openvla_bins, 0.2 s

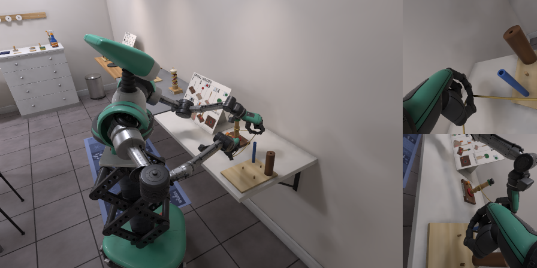R 145 108 1219, 35 73 59, 5 -64 77, 0, tips 18 41 107, 19 53 109, 7 45 63, -10 43 56, -22 42 51. L 290 0 1352, 29 76 59, -93 8 36, 0, tips 18 -39 106, 21 -51 108, 7 -45 63, -10 -43 56, -22 -42 51. Base. Camera 840, -4 -85 -52

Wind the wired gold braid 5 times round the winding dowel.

143 100 148 129 130 130 0 128 128 128 128 128 128 128 128 128 128 128 128 128 128 128 145 105 147 136 125 132 1 128 128 128 128 128 128 128 128 128 128 128 128 128 128 128 128 128 128
